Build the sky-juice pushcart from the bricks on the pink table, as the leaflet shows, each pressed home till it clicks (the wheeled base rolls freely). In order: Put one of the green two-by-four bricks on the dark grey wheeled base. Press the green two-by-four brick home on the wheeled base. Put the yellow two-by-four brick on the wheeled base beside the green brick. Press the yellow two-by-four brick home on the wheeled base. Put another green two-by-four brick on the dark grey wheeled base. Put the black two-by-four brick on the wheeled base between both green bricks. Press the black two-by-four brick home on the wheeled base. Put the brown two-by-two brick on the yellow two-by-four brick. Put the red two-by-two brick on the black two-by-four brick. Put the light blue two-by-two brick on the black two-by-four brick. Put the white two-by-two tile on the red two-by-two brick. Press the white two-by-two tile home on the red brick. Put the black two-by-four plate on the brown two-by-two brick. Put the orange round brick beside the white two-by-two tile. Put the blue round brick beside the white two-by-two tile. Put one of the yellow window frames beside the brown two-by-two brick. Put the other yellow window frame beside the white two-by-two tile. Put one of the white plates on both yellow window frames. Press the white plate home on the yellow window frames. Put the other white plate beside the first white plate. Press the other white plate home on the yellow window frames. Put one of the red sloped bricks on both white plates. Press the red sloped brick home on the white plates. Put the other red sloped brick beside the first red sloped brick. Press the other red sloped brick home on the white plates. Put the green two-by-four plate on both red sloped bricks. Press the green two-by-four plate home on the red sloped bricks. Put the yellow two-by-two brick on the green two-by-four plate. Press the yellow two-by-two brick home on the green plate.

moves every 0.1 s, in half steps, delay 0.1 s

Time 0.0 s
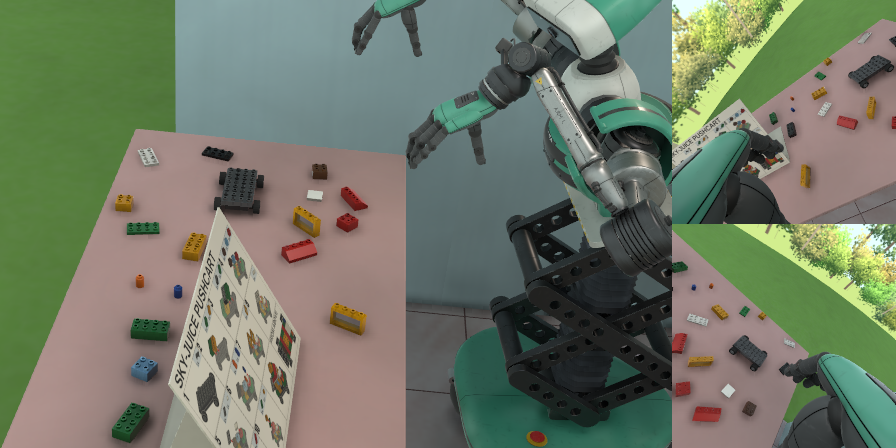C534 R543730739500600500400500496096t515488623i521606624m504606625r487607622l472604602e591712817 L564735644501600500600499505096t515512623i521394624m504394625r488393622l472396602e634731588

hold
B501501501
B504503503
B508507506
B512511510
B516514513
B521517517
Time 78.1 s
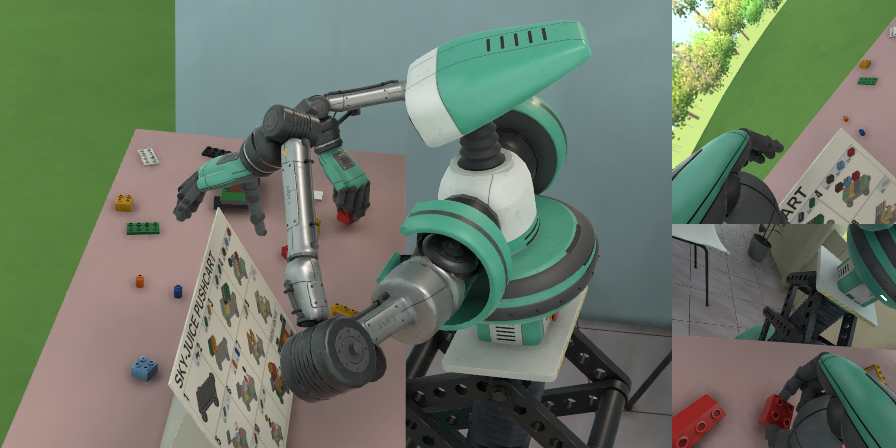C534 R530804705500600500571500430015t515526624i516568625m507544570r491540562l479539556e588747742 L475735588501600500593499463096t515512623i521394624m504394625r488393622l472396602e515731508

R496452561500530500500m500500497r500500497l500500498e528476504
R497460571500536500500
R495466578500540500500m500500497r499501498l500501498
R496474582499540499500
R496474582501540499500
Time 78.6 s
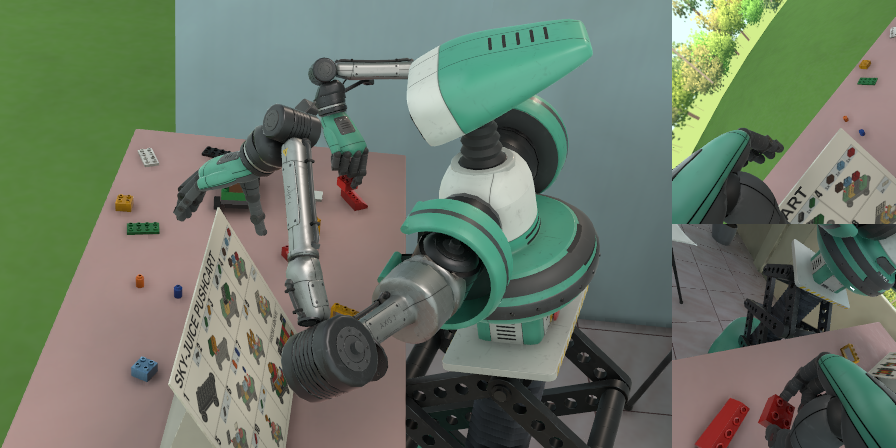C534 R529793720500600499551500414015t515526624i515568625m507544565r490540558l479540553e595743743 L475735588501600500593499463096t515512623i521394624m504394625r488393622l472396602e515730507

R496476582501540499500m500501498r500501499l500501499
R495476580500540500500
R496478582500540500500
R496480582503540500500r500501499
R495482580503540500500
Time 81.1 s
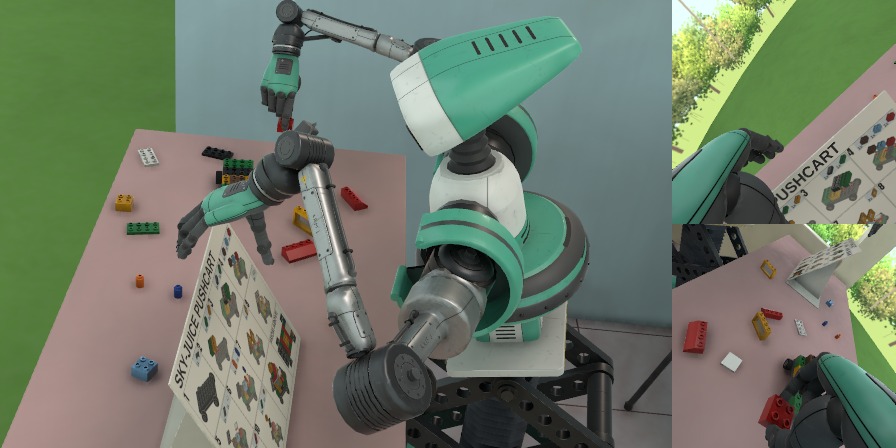C534 R492783751500600500491500400015t515526624i515568625m507545562r490542556l478542551e564739741 L479735564501600500598499483096t515512623i521394624m504394625r488393622l472396602e534730494

B506500546
B504500529
hold
hold
R501500501499500501500
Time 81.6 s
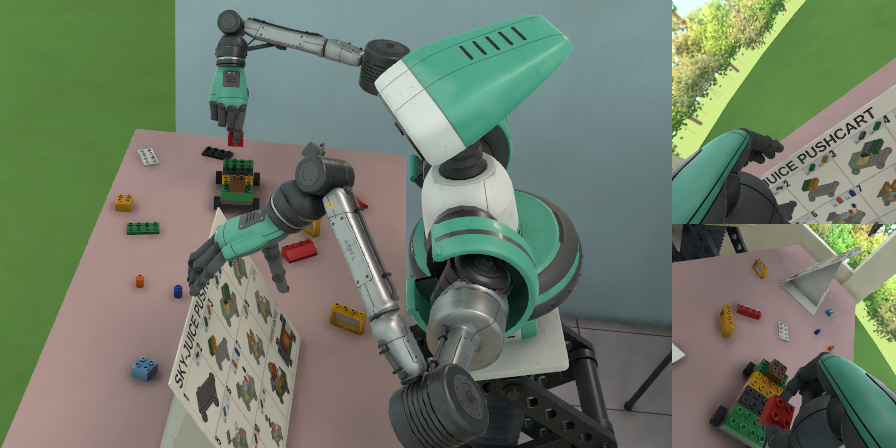C534 R470782736500600500505500400015t515526624i515568625m507545562r490542556l478542551e543739736 L484735549501600500600499496096t515512623i521394624m504394625r487393622l472396602e549730487

hold
hold
R506502503
R511506506500502500500
R508524506
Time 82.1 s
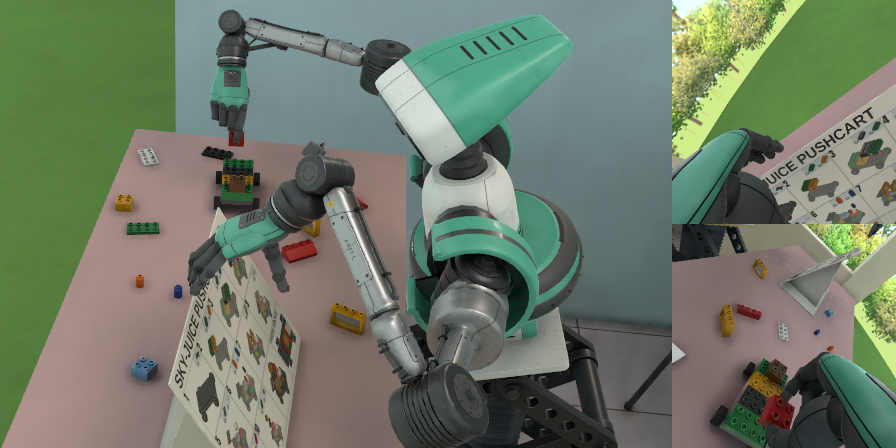C534 R471783736500600499505499400015t515526624i515568625m507545562r490542556l478542551e544739736 L484735549501600500600499496096t515512623i521394624m504394625r488393622l472396602e548730487

R503544503
R500556500
R500552500
R500536500
R500518500
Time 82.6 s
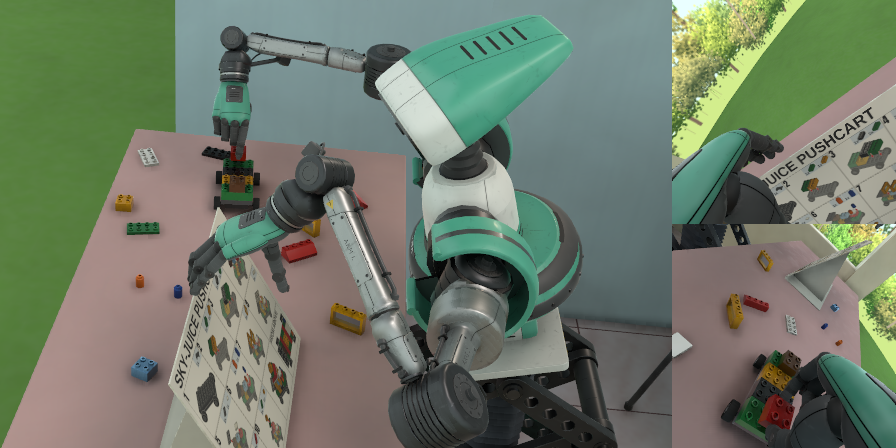C534 R472793737500600499504499400015t515526624i515568625m507545562r490542556l478542551e545742736 L484735549501600500600499496096t515512623i521394624m504394625r488393622l472396602e548730487

R501506499
hold
hold
hold
hold
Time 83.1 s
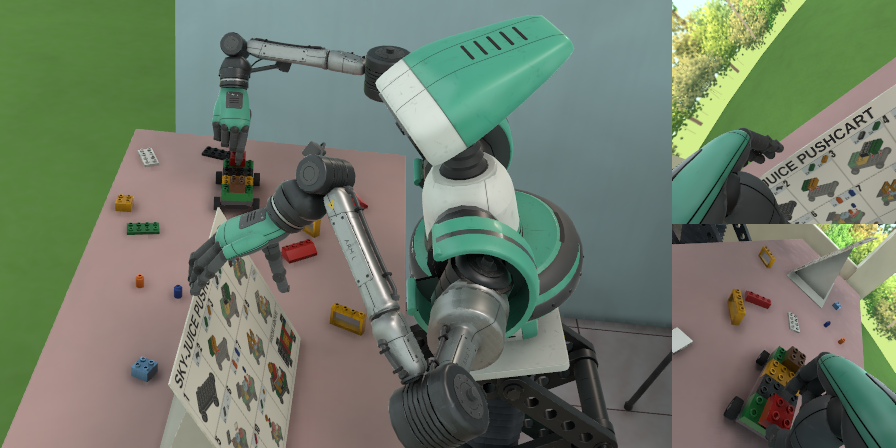C534 R472795737500600499504499400015t515526624i515568625m507545562r490542556l478542551e545743736 L484735549501600500600499496096t515512623i521394624m504394625r488393622l472396602e548730487

hold
Rt500512497r500501500
R501498501
R501494501
R503494503
hold
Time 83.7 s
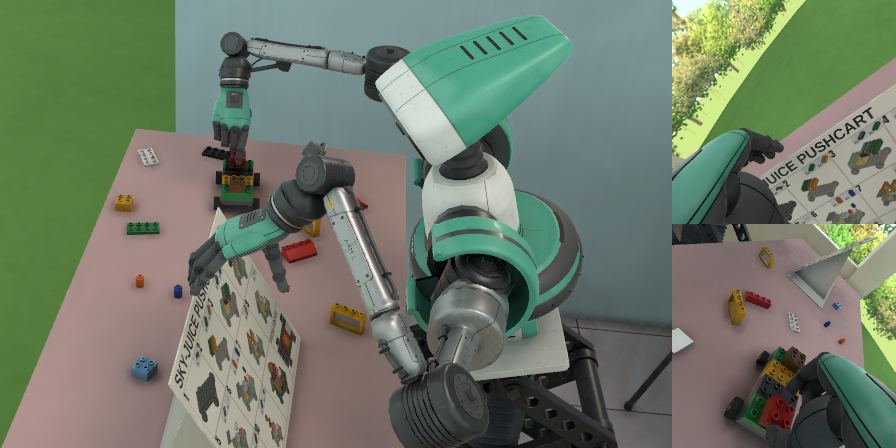C534 R472795737500600499504499400015t515526624i515568625m507545562r490543556l478542551e545743736 L484735549501600500600499496096t515512623i521394624m504394625r488393622l472396602e548731487

R501500501500498500500
hold
R500504500
R501506499
hold
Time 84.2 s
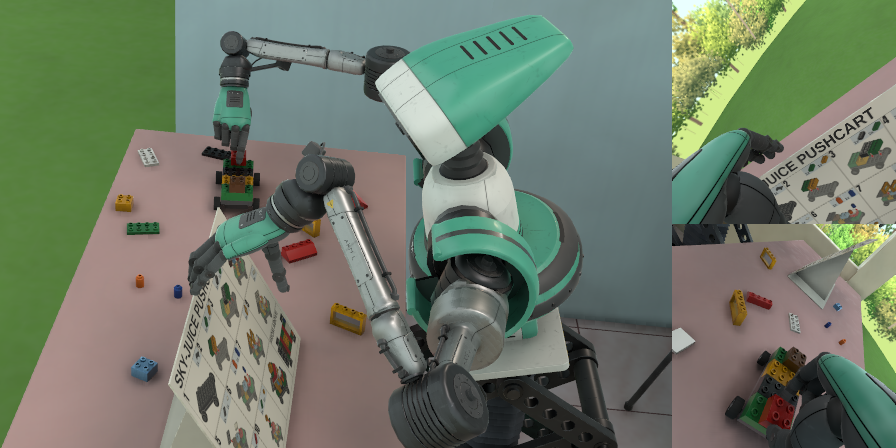C534 R472795737500600499505499400015t515526624i515568625m507545562r490543556l478542551e545743736 L484735549501600500600499496096t515512623i521394624m504394625r488393622l472396602e548730487

hold
hold
R500498503
R501494501
R500494500500504500500
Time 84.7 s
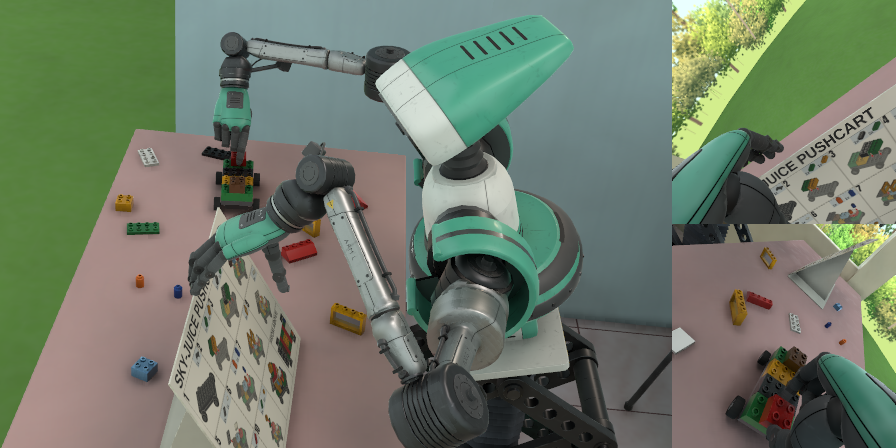C534 R472795737500600499505499400015t514526624i515568625m507545562r490543556l478542551e545743736 L484735549501600500600499496096t515512623i521394624m504394625r488393622l472396602e548730487

R500496497501506501500
R500500497
R501502499
R500504500
R500506500
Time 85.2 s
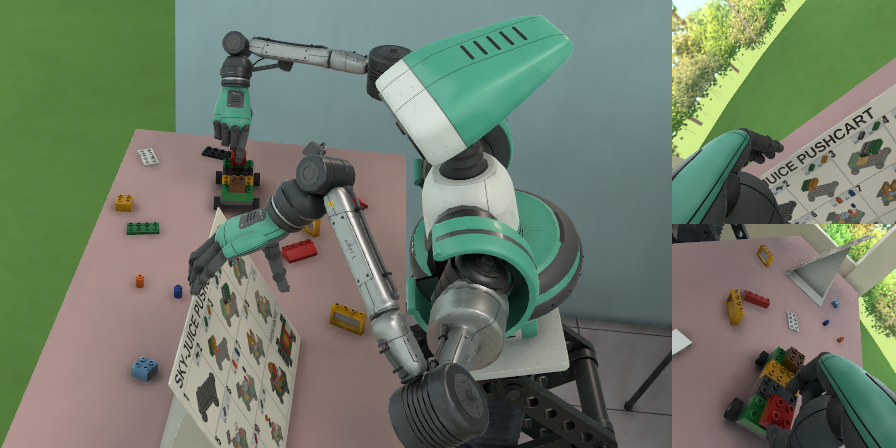C534 R472794737499600500502500400015t514526624i515568625m507545562r490543556l478542551e546743737 L484735549501600500600499496096t515512623i521394624m504394625r488393622l472396602e548730487

hold
hold
hold
R501512501t502515496i503485496
R501522501t503523493i504478493m500500501
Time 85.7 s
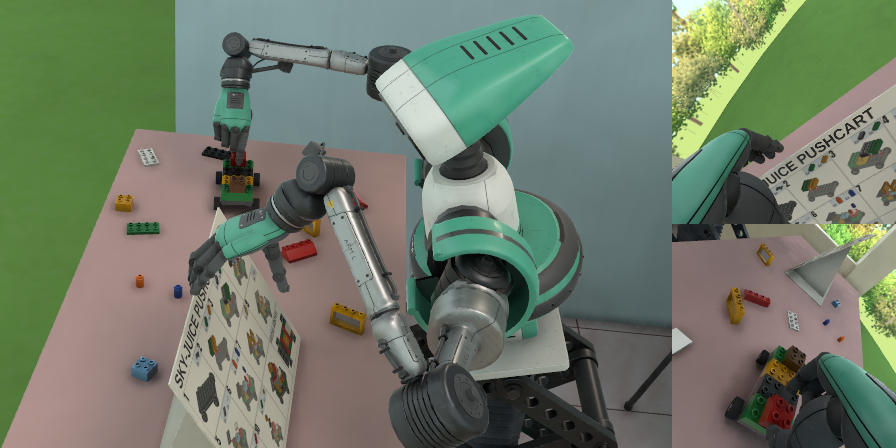C534 R472795737499600500502500400015t514526624i515568625m507545562r490543556l478542551e546743737 L484735549501600500600499496096t515512623i521394624m504394625r488393622l472396602e548730487

R500528500i504477493
R500530500t502523493
R501530501
R501530504
hold
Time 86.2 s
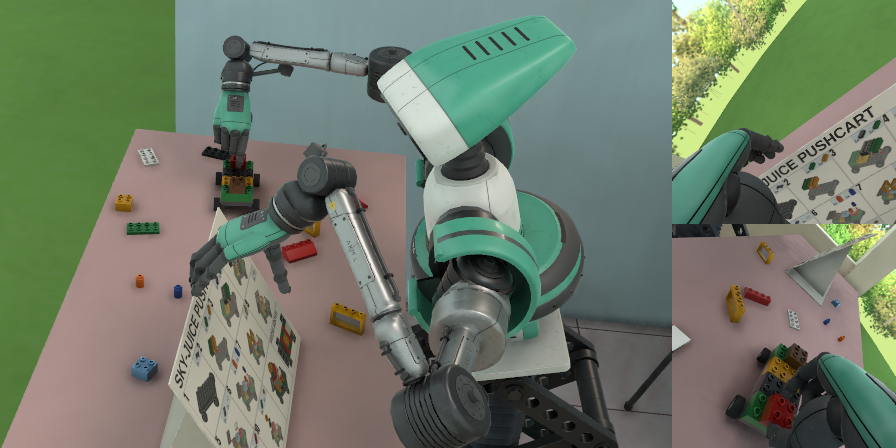C534 R472797736498600499502499400014t515527624i516567625m507545563r490543556l478542551e546743736 L484735548501600500600499496096t515512623i521394624m504394625r488393622l472396602e549730487

R503528506
R501516504
R501504504
R501502504
hold
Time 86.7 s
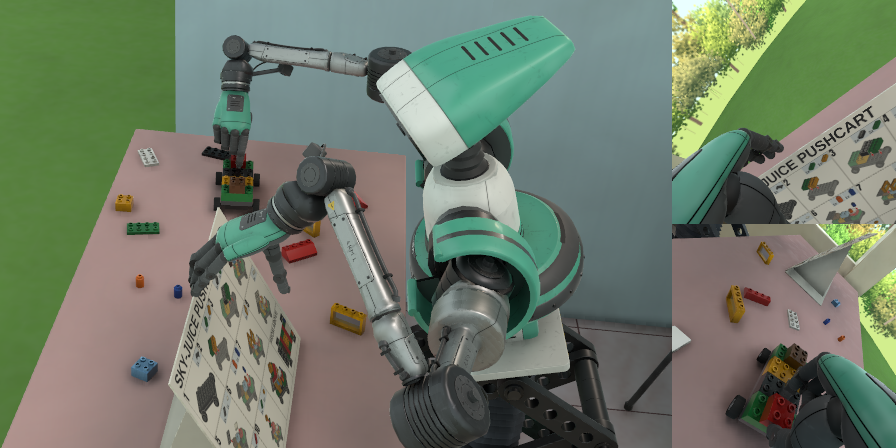C534 R472796737499600500502500400014t515527624i516567625m507545563r490543556l478542551e546743737 L484735549501600500600499496096t515512623i521394624m504394625r488393622l472396602e548731487

R503504500501500499500
hold
hold
hold
R501502501t502521493i502479493m500500499
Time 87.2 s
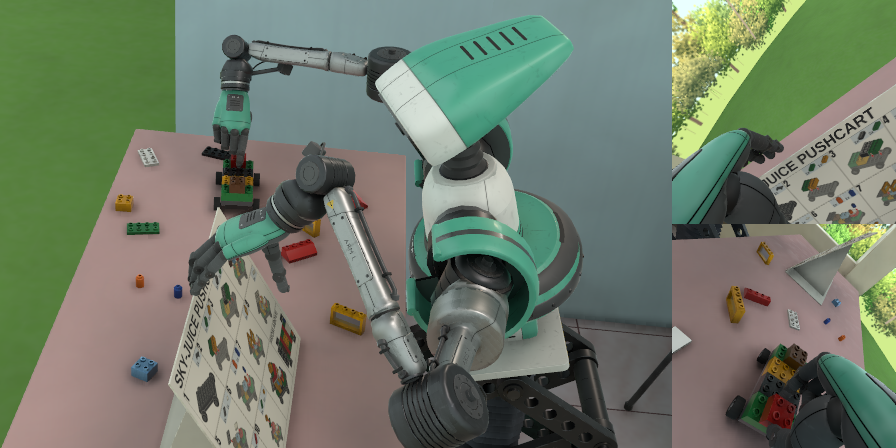C534 R472796737499600500502500400014t515527624i516567625m507545563r490543556l478542551e546743737 L484735549501600500600499496096t515512623i521394624m504394625r488393622l472396602e548730487

R501500501t501510498i501491498
Rt500499500i501500500m500500501
R501498501i501501500m500500501
Rt500499500i500502500
R500496500t500498500i500502500
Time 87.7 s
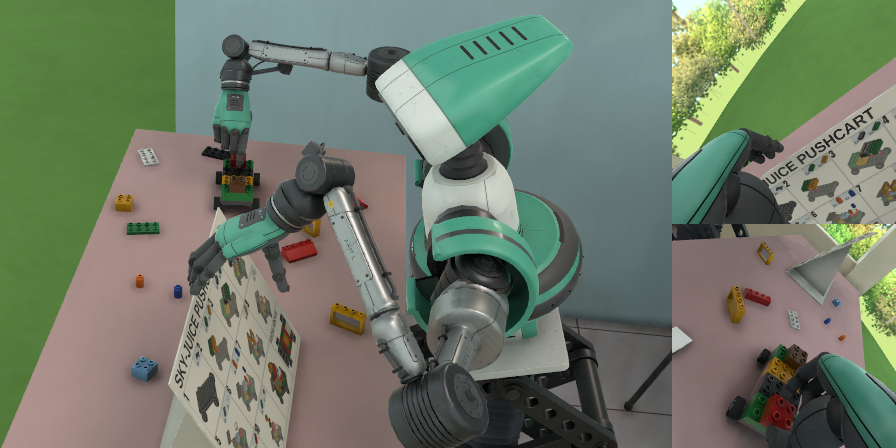C534 R472796737500600500502500400017t514525624i516569625m507545564r490543556l478542551e546743737 L484735549501600500600499496096t515512623i521394624m504394625r488393622l472396602e548730487

R500490500t500496500i500503500
R500480500t501493500i500507500m500499504r500499502l500499501
R500470500i500505500m500499507r500498506l500498505
R500462497i499503500m500499507r500499504l500499504
R499464490m500500506r500499502l500499503
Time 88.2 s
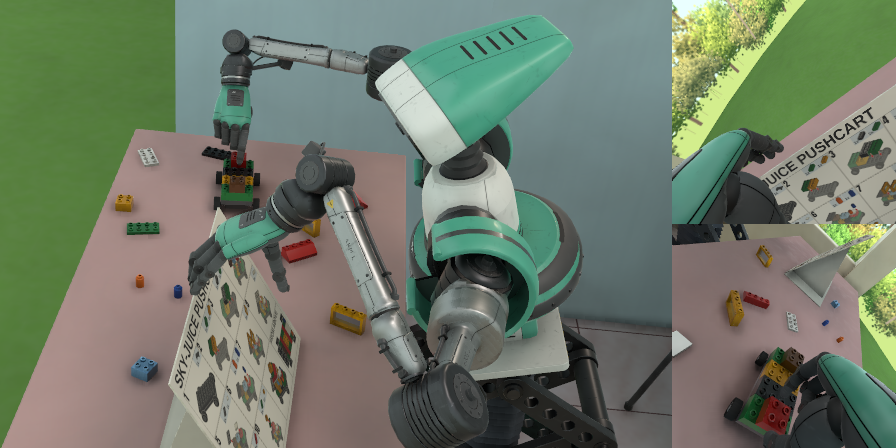C534 R472793737500600500502500400026t515519624i516576625m507544567r490542559l478540553e546742737 L484734549501600500600499496096t515512623i521394624m504394625r488393622l472396602e548730487

R497468479499502499500r500500502l500500502
R490464447500506497500e500484503
R484456417500508494500m500500501l501500502
R481452399500508494500r500500502
R481454393499510496500l500500502
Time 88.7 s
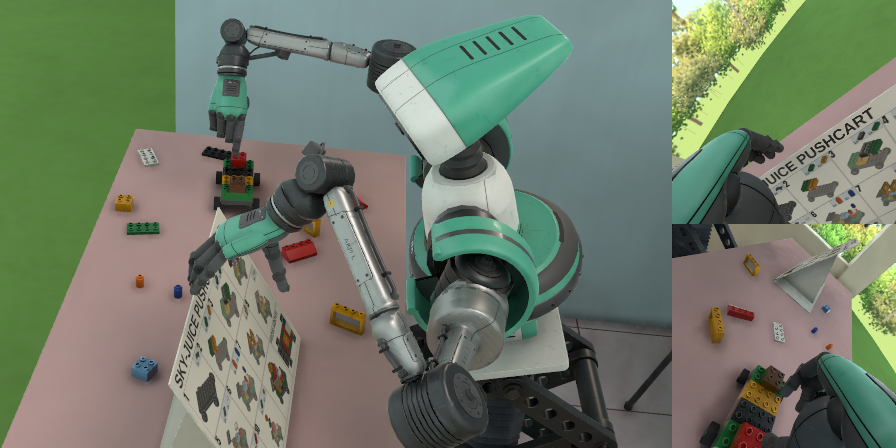C534 R471783727502600500499500400028t515517624i515576625m507543573r490541563l478540557e547739737 L484735549501600500600499496096t515512623i521394624m504394625r488393622l472396602e548731487

R480456391499510496500r500500502l500500502
R478458393499510496500
R478460393499510496500r500499501
R481464393499510496500r500499501e464488484
R480464391499510496500e464486481
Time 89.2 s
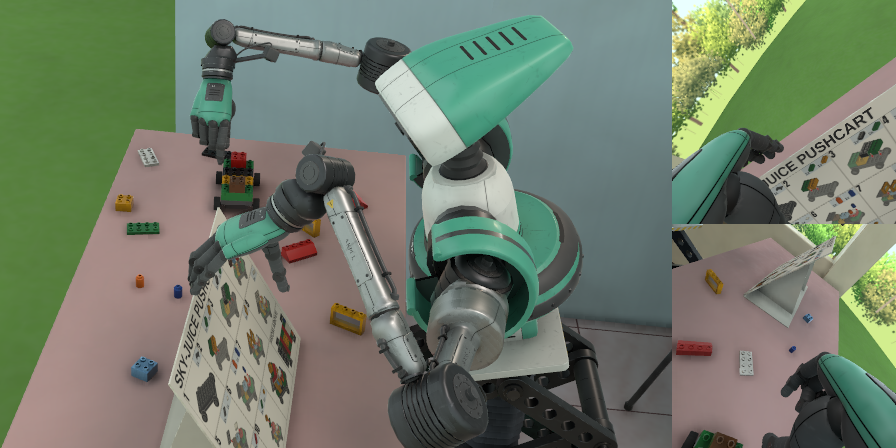C534 R465772700506600500491500400028t515517624i515576625m507543574r490541565l478539560e542738735 L484735549501600500600499496096t515512623i521394624m504394625r488393622l472396602e548731487

R480464391499510496500e457486477
R480466391499508496500e453486472
R480468391499508496500
R477466391497508497500
R478468390497510497500
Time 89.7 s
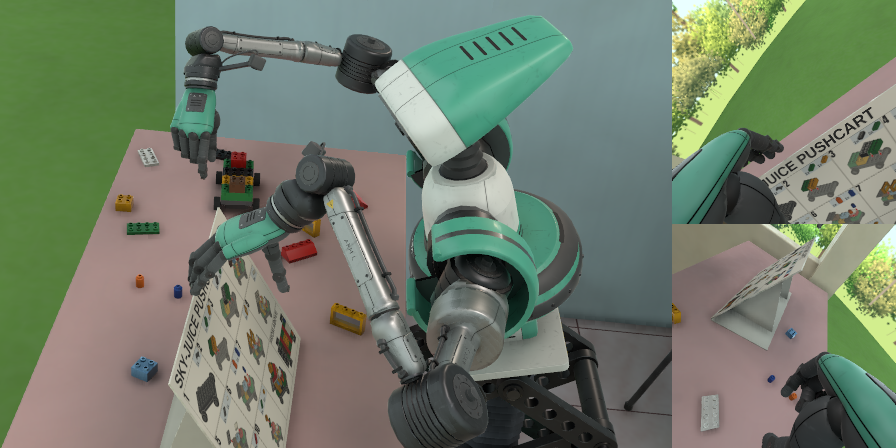C534 R460763673511599499483501401028t515517624i515576625m507543574r490540566l478539560e530735729 L484735549501600500600499496096t515512623i521394624m504394625r488393622l472396602e548731487

R480468391497508497500
R480468391499508499500e447478448
R480470391500508497500e452472444
R480472389500508497500
R480476389497508497500
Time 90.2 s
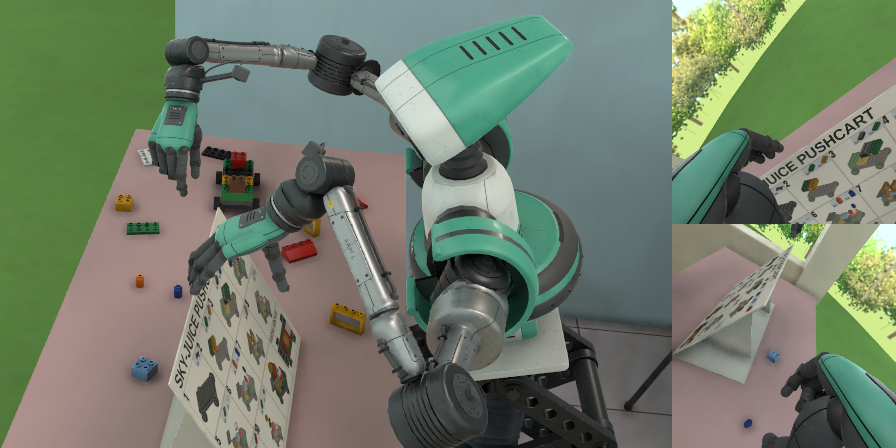C534 R455755645514599497476500403028t515517624i515576625m507543574r490540566l478539560e517730716 L484734549501600500600499496096t515512623i521394624m504394625r488393622l472396602e548730487

R480478389497508497500
R478482390497510497500e458482424
R478484387497510497500e463478418
R478492387497510497500e467482414
R480500389497510497500e472490412
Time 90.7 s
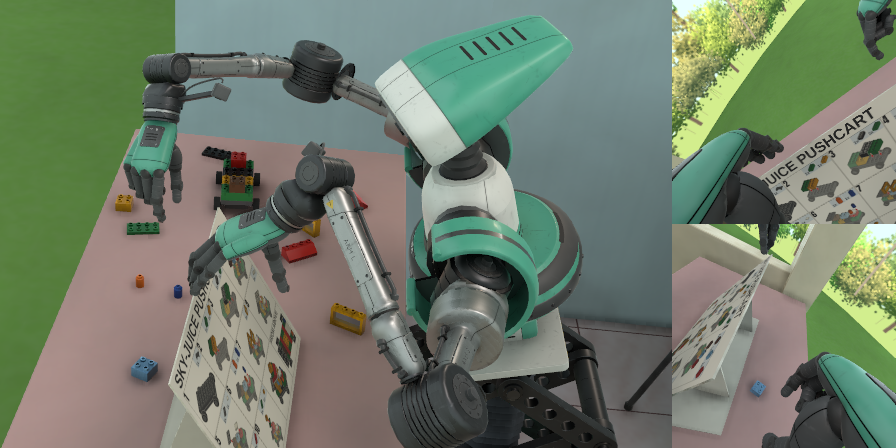C534 R449751617517598495469500405028t515517624i515576625m507543574r490540566l478539560e506725697 L484735549501600500600499496096t515512623i521394624m504394625r488393622l472396602e548731487

R482522400499510496500e477502418
R483538413499510496500e483510431
R485558433497510497500
R490582447497508497500
R492598464499506499500
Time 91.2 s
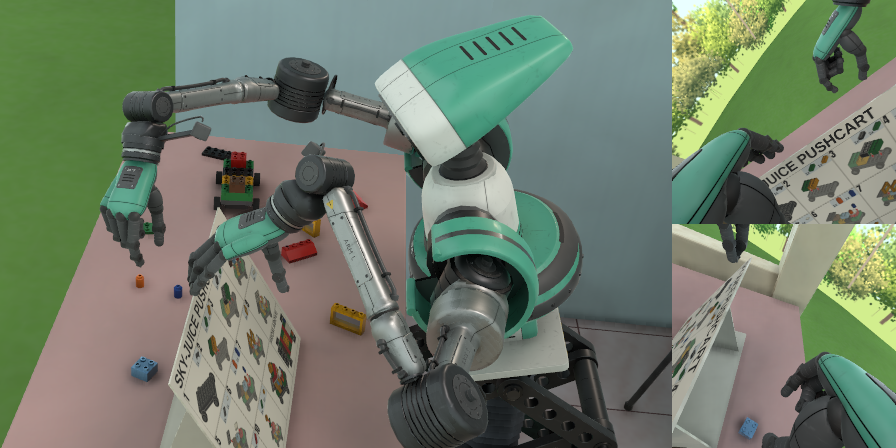C534 R445757593521597492461501408028t515517624i515576625m507543574r490540566l478540560e500726677 L484735549501600500600499496096t515512623i521394624m504394625r488393622l472396602e548731487

R494610476499506499500e496548493
R498614486e497550500
R500612492e500552500
R502600496499502501500e500548500
R499582499e501540499
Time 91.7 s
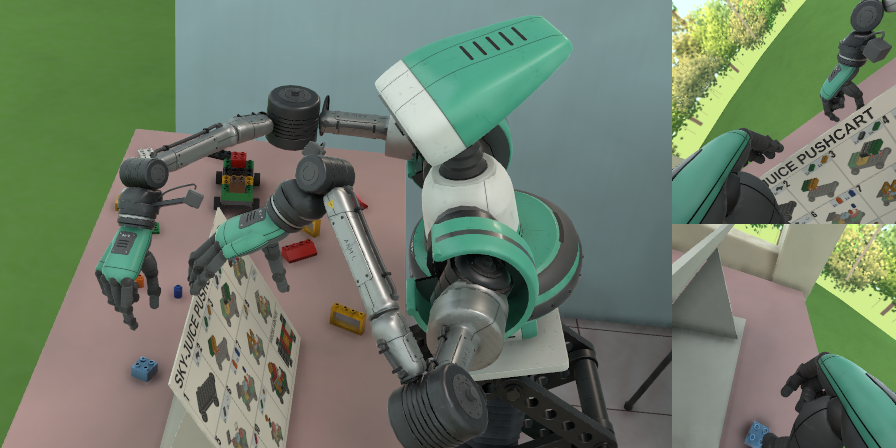C534 R444783586522597490458501409028t515517624i515576625m507543574r490540566l478540560e499738674 L484735549501600500600499496096t515512623i521394624m504394625r488393622l472396602e548731487

R500562500e501530499
R500548500500500500500
R500530500
R500518500
hold
